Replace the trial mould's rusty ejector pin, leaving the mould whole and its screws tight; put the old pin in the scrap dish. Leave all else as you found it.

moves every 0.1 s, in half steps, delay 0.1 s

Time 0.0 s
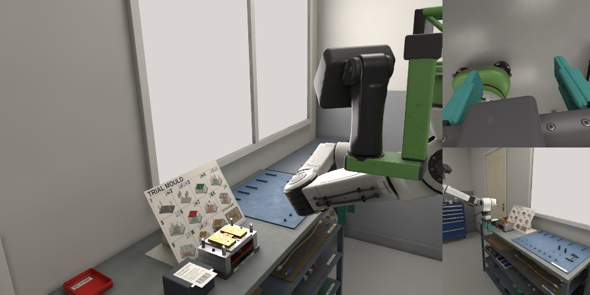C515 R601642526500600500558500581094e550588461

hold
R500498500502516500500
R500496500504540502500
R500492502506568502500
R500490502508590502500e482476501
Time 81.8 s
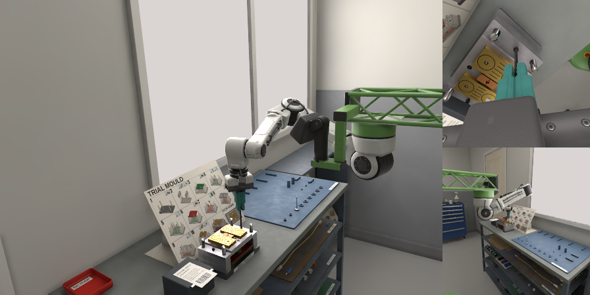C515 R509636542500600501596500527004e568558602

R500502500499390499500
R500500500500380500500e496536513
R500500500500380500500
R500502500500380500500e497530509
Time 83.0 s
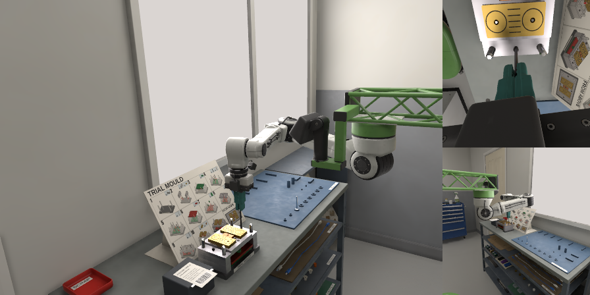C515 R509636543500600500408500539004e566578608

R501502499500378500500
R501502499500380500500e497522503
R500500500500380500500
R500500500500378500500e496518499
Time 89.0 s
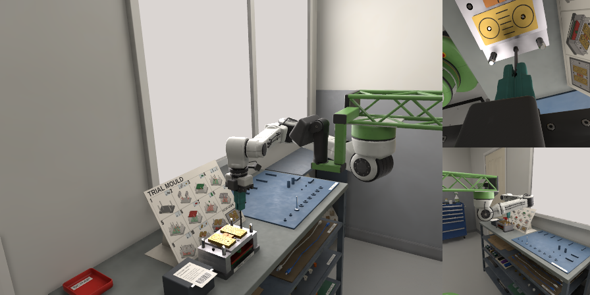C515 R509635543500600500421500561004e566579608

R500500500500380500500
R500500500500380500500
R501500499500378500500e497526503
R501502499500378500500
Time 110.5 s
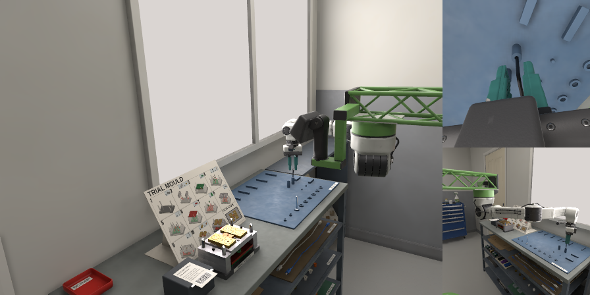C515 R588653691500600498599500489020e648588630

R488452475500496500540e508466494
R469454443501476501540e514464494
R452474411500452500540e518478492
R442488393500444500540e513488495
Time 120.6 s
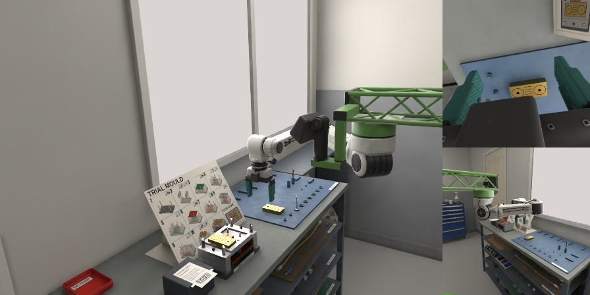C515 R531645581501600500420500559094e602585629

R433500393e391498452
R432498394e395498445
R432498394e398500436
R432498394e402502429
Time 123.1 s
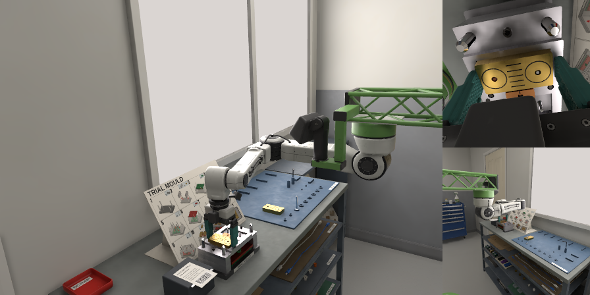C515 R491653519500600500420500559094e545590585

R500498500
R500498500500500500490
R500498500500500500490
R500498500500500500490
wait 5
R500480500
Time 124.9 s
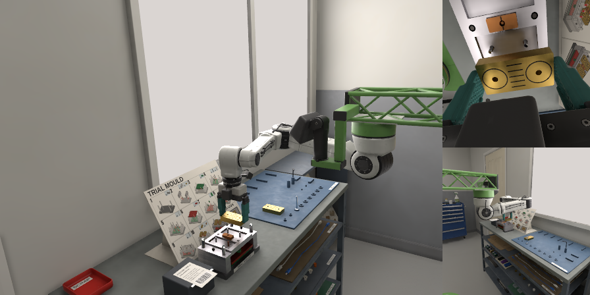C515 R504642540500600500420500559090e559584603

R571496611e601498577
R568496611e605500569
R569498610e612502562
R569494610e615502554
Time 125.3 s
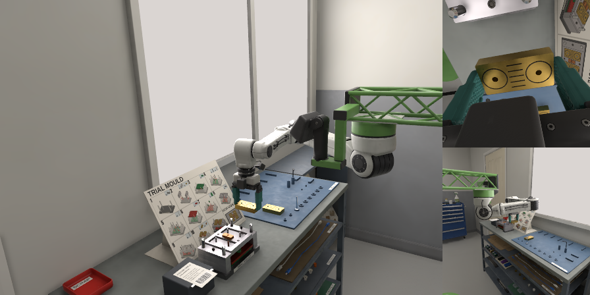C515 R519642564500600500420500559090e580583619

R571496611e616504544
R568500611e616508535
R565512606e608512525
R553546586e588530517
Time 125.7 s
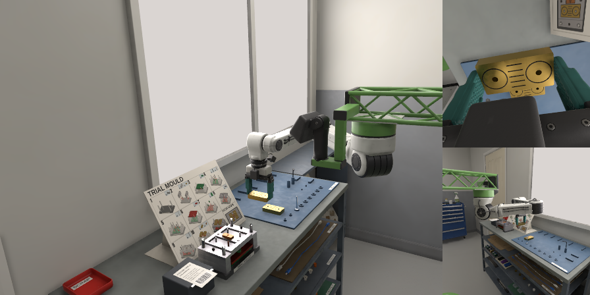C515 R533643587500600500419500559090e605585629

R540578563e564550511
R522598532e528558505
R507594510
R500572500
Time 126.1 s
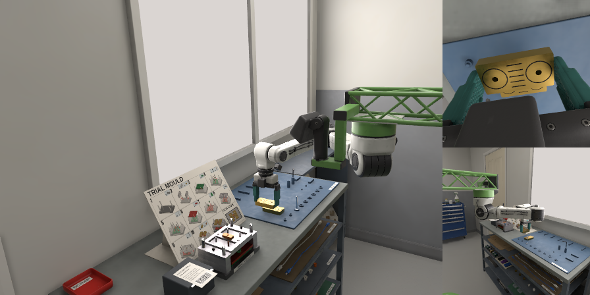C515 R540660598500600500420500559090e620594632

R500544497
R500526497
R499518499
R500510500
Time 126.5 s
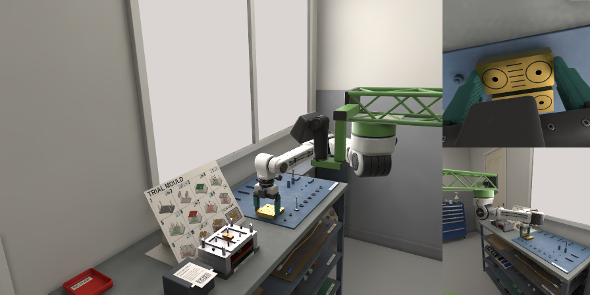C515 R540670598500600500420500559090e620602632

hold
hold
hold
R499498499500498500510
hold
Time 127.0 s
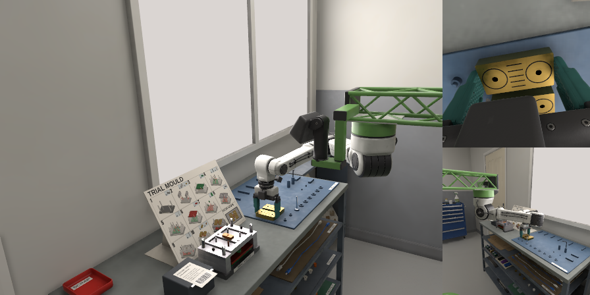C515 R540671598500600500420500559090e620603632

hold
hold
R501500499
hold
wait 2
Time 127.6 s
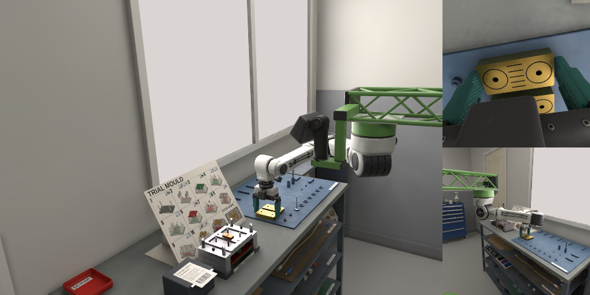C515 R540671598500600500419500559094e619603632

R500468500500500500460
R500432500500500500460
R500400500501500499460
R497388492501504499500
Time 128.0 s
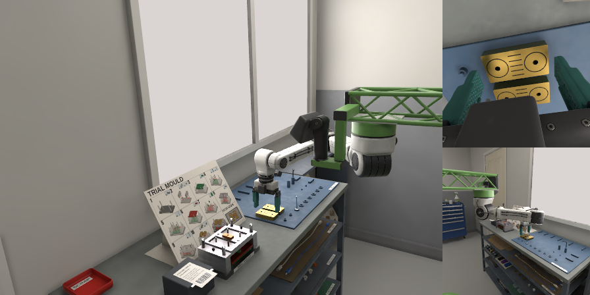C515 R540662598500600500419500559094e620599632

R478408460500524500500e462432494
R456442425500546500460e426446488
R439472401499560499461e396468479
R433490393500568500500e385484471
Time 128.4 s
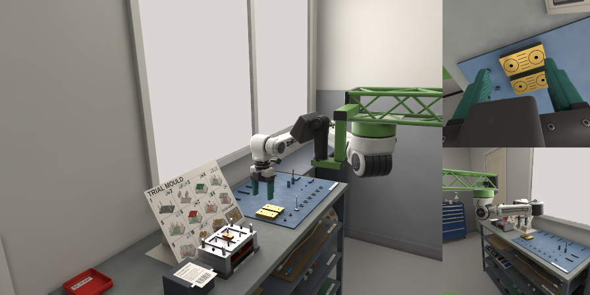C515 R534645588500600501434499575065e612586631

R433500387499570501500e384488462
R433500387499570501500
R432498389499570501500
R432498389500570500500
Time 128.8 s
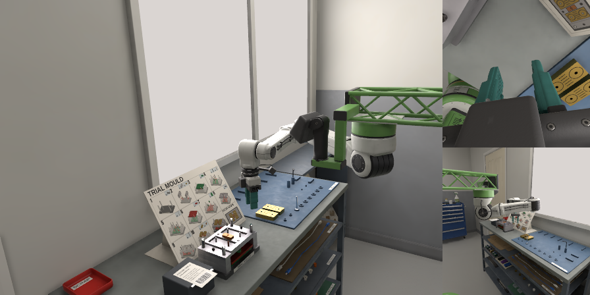C515 R520645564500600500479500598040e587583623

R432500389500570500500e395492428
R435502389499572501500e403486419
R435502391499574501500
R438504397499572501500
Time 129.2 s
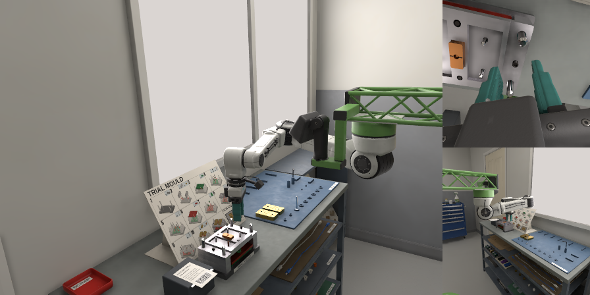C515 R505645541501600500531499595040e564581607

R451512421500552503500
R469520448500528503500
R485514475
hold
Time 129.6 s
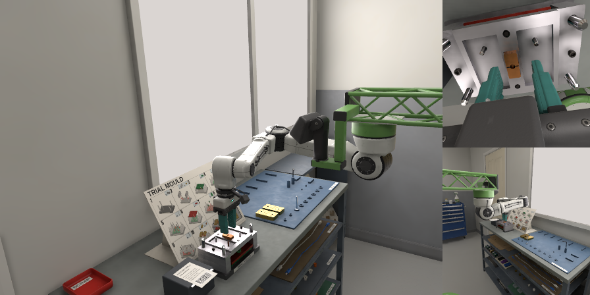C515 R496648526500600501559499581040e551583593

R500500500500500500500
hold
R501502501
R500512503
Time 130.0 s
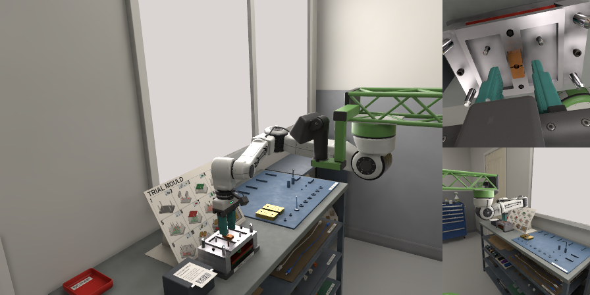C515 R496648525500600501559499580040e550583592

R499522501e500510503
R500524500e500510503
R501522499e499508499
R500522500
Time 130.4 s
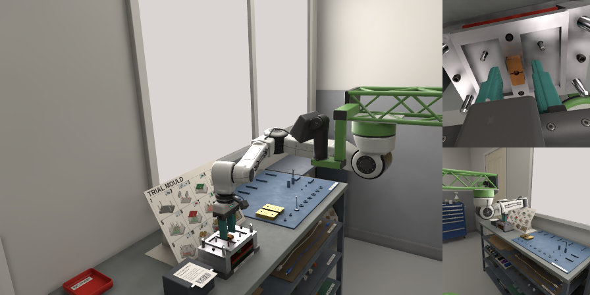C515 R496652526500600500559499580040e550585592

R500518500
hold
hold
hold
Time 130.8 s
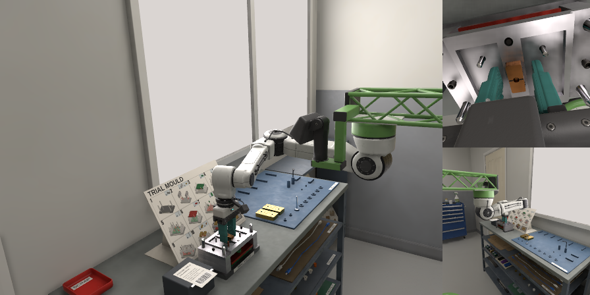C515 R496655526500600501559499580040e550587592

R500500500500500500460
hold
hold
hold
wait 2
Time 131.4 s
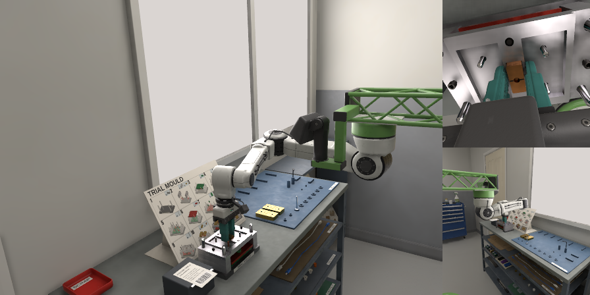C515 R496656526500600500559499580025e550587592

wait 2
R501480501
R501462501
R500446500
R500438500
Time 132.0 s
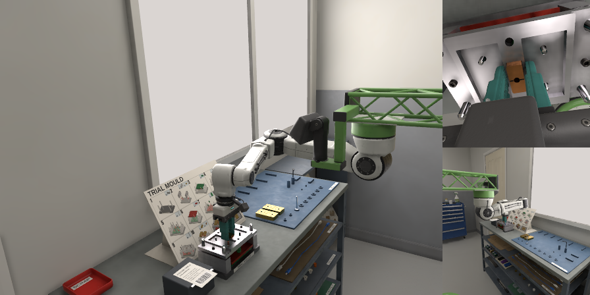C515 R496653526500600500560500580025e550586592

R500436500e504462498
R501434501e506462500
R503418503e510454501
R509408514e517448505
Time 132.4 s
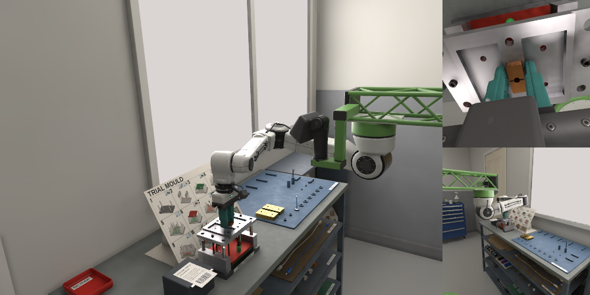C515 R496641526500600501559499581025e551579592

R524422545e538456533
R543454577e560474562
R554478595e573490577
R556490597e577498576
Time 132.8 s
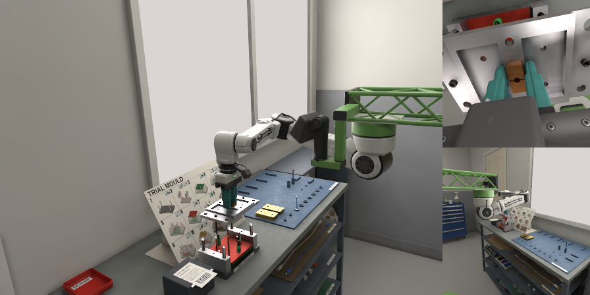C515 R501627535500600500559500581025e559571599

R556494597e581502571
R556496598e587500566
R556494598e589502560
R555494599e592504554
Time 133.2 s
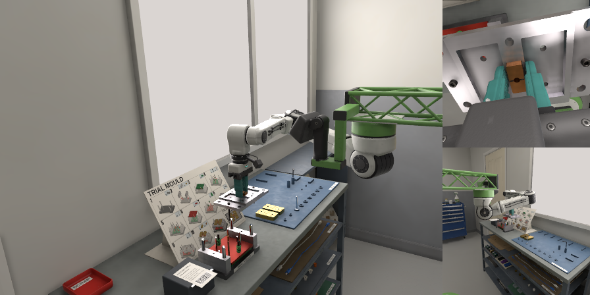C515 R513626555500600500559500581025e576571614

R555494599e595504548
R555496596e593508541
R552494596e593510536
R548494601e587510527
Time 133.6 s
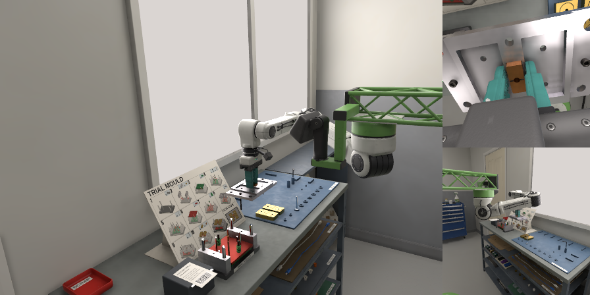C515 R524626576500600500559500581025e595573624

R540494606e577510521
R530494608e570512517
R518494608e553514511
R507494609e536510506
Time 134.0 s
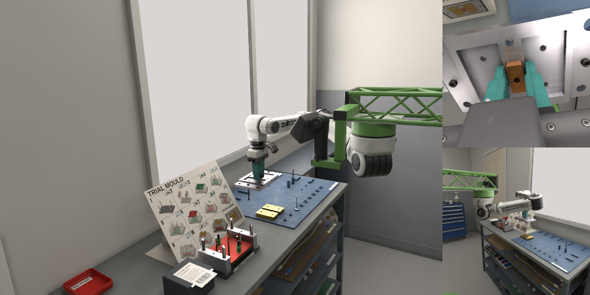C515 R533626598500600500559500581025e612576629

R493494609e518510504
R485496609e501508501
R480502608e489508500
R479516601e480516501
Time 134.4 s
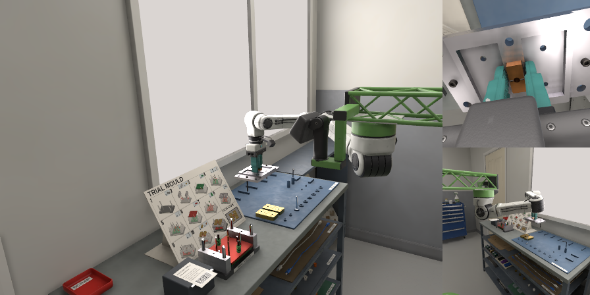C515 R532626621500600500559500581025e617579631

R481546578e482528502
R486576553e487548505
R492596526e493556504
R496604507e497558503
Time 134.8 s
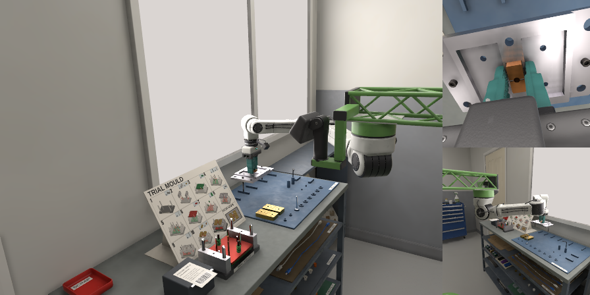C515 R529637639500600500559500581025e614586631

R497606497
R498600496e499558499
R498582496e497544497
R500558497e497530497
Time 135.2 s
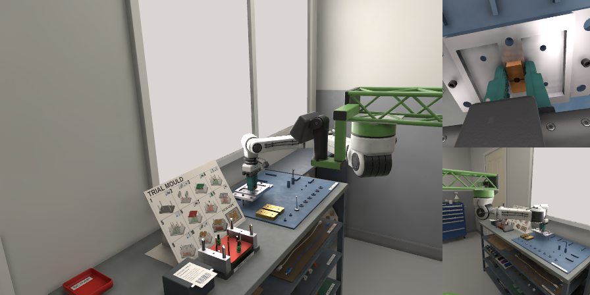C515 R528659640500600500559500581025e614599631

R500536497e496518499
R500520497e499514499
R499508499e497504500
hold
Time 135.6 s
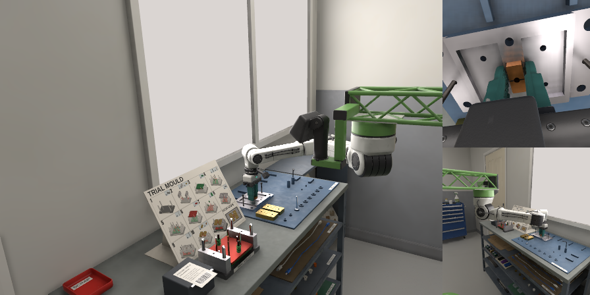C515 R529670639500600500559500580025e614605631

hold
hold
R501498499500500500515
hold
hold
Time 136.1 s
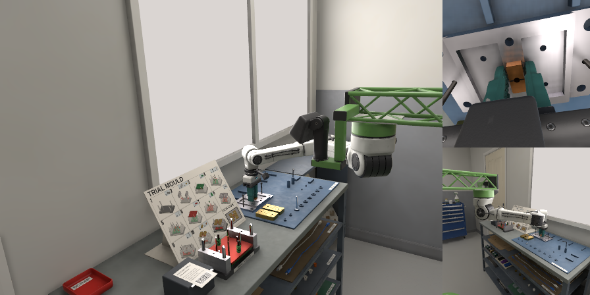C515 R528671640500600500559500580025e614605631

hold
hold
hold
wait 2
R500472500500500500480
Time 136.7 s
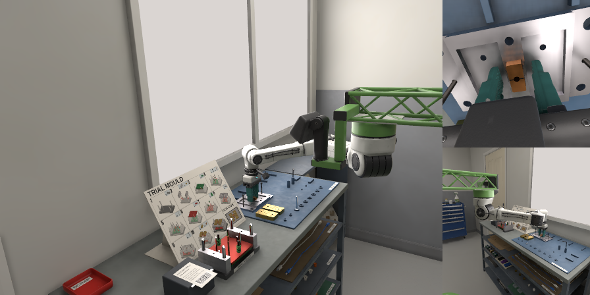C515 R528670639500600500559500580040e614604631

R500440500
R500406500e500448503
R498394493e497438503
R488408461e490446499
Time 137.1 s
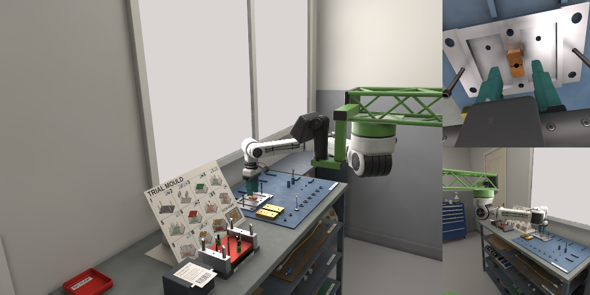C515 R528659639500600500559500580039e614599631

R480438423e479462496
R470464398
R469486388
R466500382
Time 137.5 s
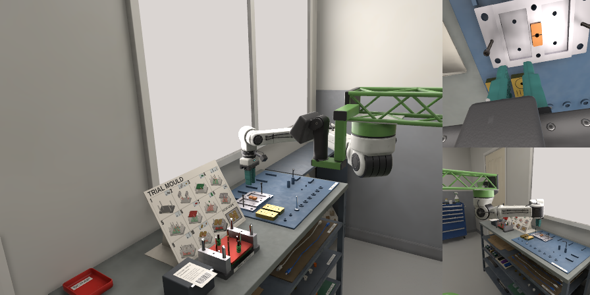C515 R524645626500600501559500580020e611590631

R466500382e442494486
R466500382e437490482
R469500382
R469500382
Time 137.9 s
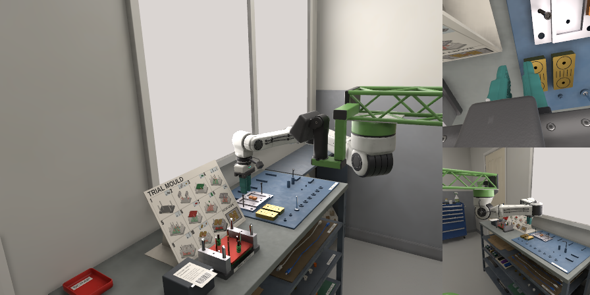C515 R517644601500600501559499580020e599589628

R466498382
R466500382e424492464
R467500383
R467498383
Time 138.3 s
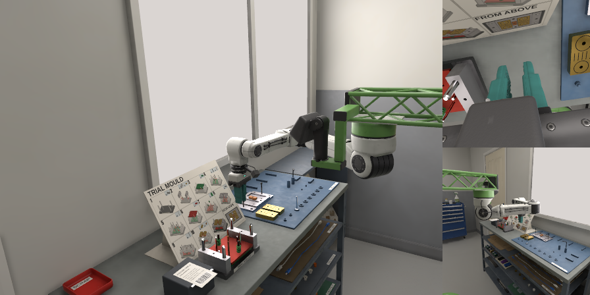C515 R510645576500600501559499580020e583589621

R467500383
R467500381e422496440
R467500383e422494431
R469502385e426496427
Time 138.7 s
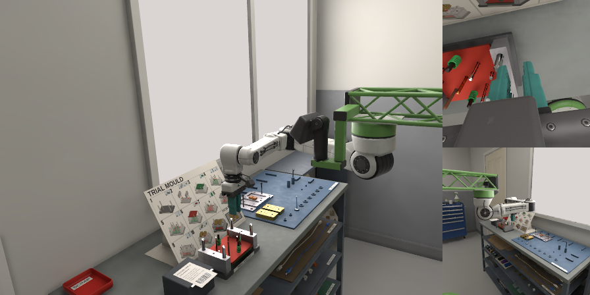C515 R503645551500600501559499580020e566588610

R469504390
R476510414
R484518444
R492514473
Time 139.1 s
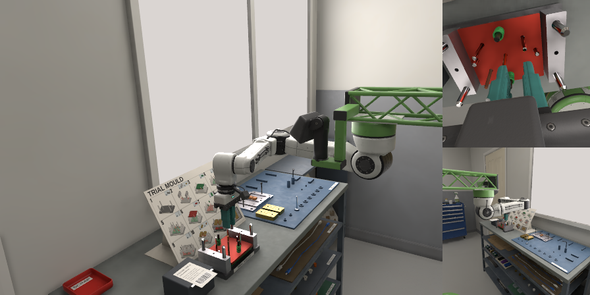C515 R497646529501600501559499581020e552588595

hold
hold
hold
R500518500
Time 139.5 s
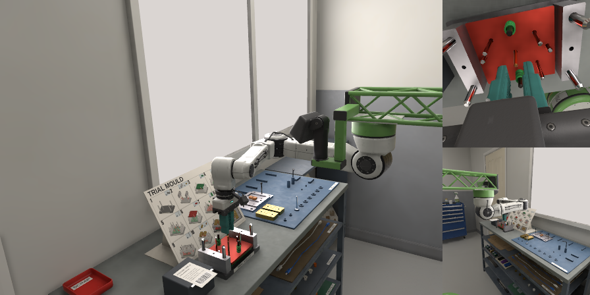C515 R496648526500600501559499580020e550590592

R501540499
R501552499
R500552500e499522499
R500546500
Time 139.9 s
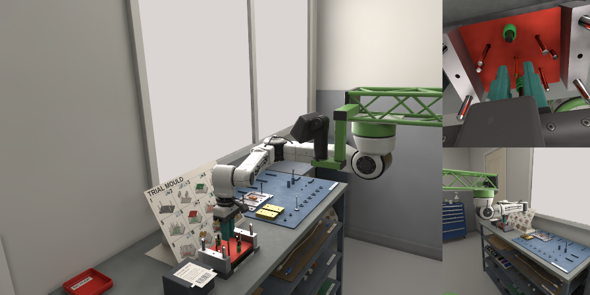C515 R496656525500600501559499580020e550594592

R500538500
R500528500
R500522500
R500512500
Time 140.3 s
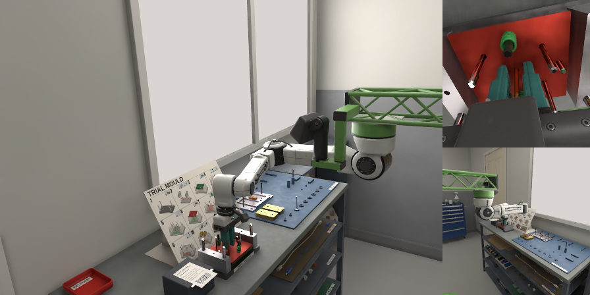C515 R496664526500600501559499580020e550598592

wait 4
R501498499500500500480
hold
hold
hold
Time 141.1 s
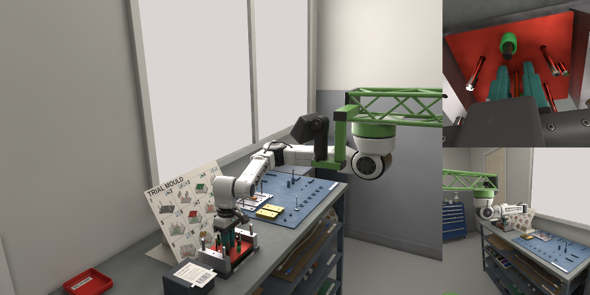C515 R496665525500600500559499580020e550599592

hold
hold
hold
hold
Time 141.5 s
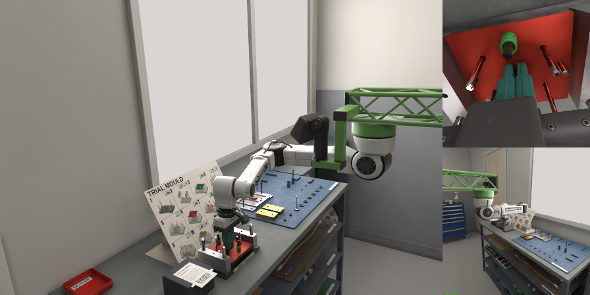C515 R496665525500600500559499580005e550599592

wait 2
R500478500
R500458500
R500444500
R500440500
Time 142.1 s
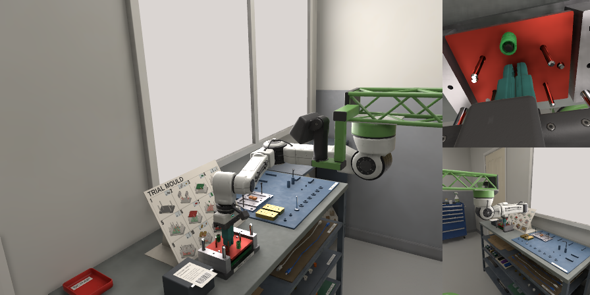C515 R496660525500600500559500580005e550597592

R500440500e503460503
R503440503
R510438518
R522440538
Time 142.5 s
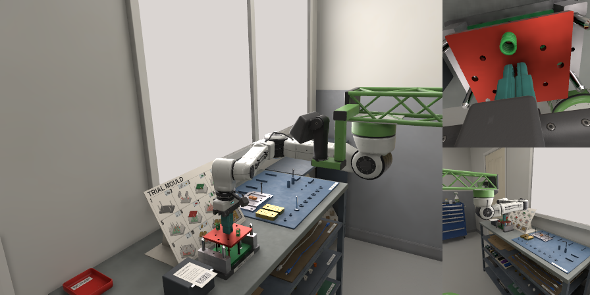C515 R497648526500600500559499581005e550590593

R540456563
R552476579e564488572
R558492590e576496577
R559496592e578498571
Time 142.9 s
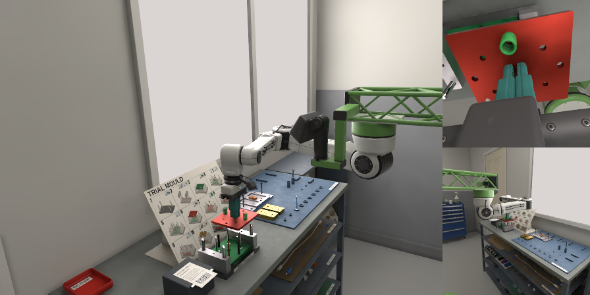C515 R505640540500600500559500581005e559586603

R559498592e585498567
R558498590e588498561
R558498590e592502557
R558496590e595502551
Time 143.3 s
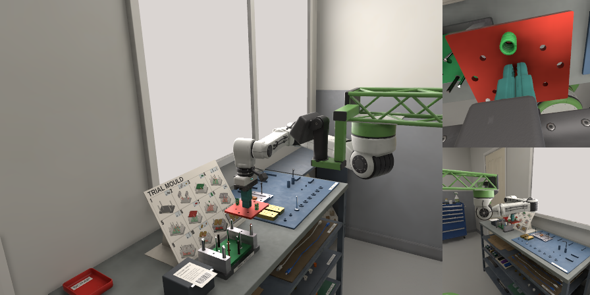C515 R518640559500600500559500581005e577586618

R559498592e597508545
R558496590e594506537
R558496590e597504531
R558498590e600504526
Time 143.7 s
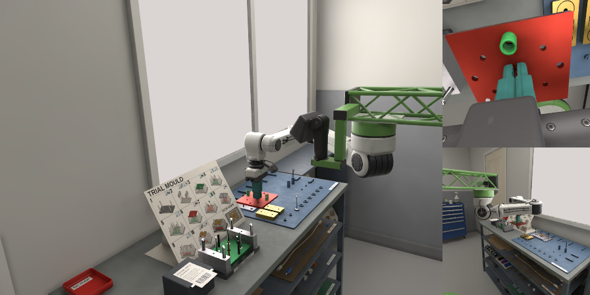C515 R530640579500600500559500581005e597587627

R558498590e600506520
R558496590e595504513
R559496592e592508507
R559498592e586508502
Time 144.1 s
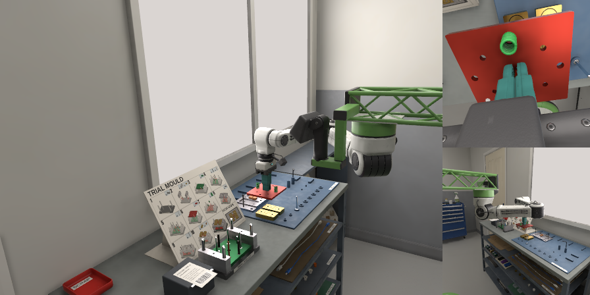C515 R542640598500600500559500581005e618588632

R558498590e582506498
R558498590e578502494
R558496590
R558498590
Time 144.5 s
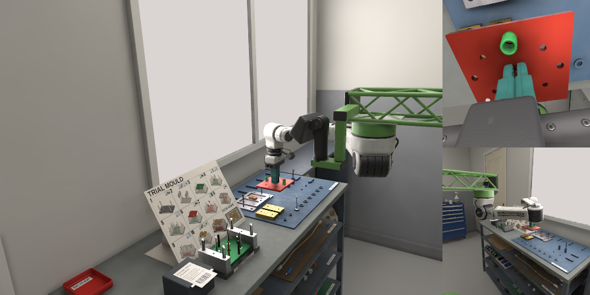C515 R554640617500600500559500581005e637590632

R558510588
R553528581501500499500e552518489
R540556560
R524582536
